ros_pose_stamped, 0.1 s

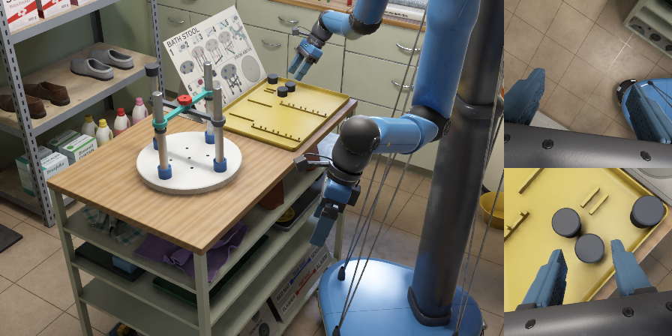R 275 -622 71, 53 13 -84, 25 -97 1, 52. L 379 450 231, 30 4 -95, -24 -96 -12, 94. Base. Camera 595 1431 1047, -6 -83 -56, -100 8 -1
right_pose: {position: {x: 0.2752, y: -0.6222, z: 0.0712}, orientation: {x: -0.950, y: -0.122, z: -0.285, w: 0.033}}
right_gripper: {position: 0.0520}
left_pose: {position: {x: 0.3789, y: 0.4501, z: 0.2305}, orientation: {x: -0.979, y: 0.131, z: -0.149, w: 0.041}}
left_gripper: {position: 0.0940}
base: {forward: 0.0000, left: 0.0000, turn_left: 0.000}

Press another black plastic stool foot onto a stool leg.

right_pose: {position: {x: 0.2823, y: -0.6210, z: 0.0549}, orientation: {x: -0.950, y: -0.122, z: -0.284, w: 0.033}}
left_pose: {position: {x: 0.3791, y: 0.4498, z: 0.2306}, orientation: {x: -0.979, y: 0.131, z: -0.149, w: 0.041}}
base: {forward: 0.0002, left: -0.0001, turn_left: 0.000}
